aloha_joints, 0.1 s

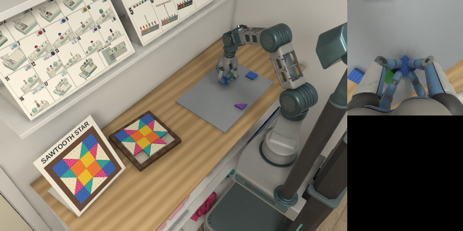R joints 76 -58 39 90 0 51 -17, 520 -294 53, 0 0 -100, 100 -2 0, 29, tips 0 -23 158, 24 0 158, 0 25 158, -24 0 158. Torso joints 531. Base. Camera -102 852 1229, 43 -49 -76, -76 -65 -1
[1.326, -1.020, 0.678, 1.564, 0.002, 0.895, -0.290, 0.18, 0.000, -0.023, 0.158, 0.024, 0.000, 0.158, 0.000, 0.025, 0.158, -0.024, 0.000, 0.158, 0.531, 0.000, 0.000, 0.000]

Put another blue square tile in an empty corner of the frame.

[1.326, -1.065, 0.638, 1.593, 0.003, 0.906, -0.238, 0.09, 0.000, -0.019, 0.156, 0.018, 0.000, 0.155, 0.000, 0.018, 0.155, -0.017, 0.000, 0.156, 0.530, 0.000, 0.000, 0.000]
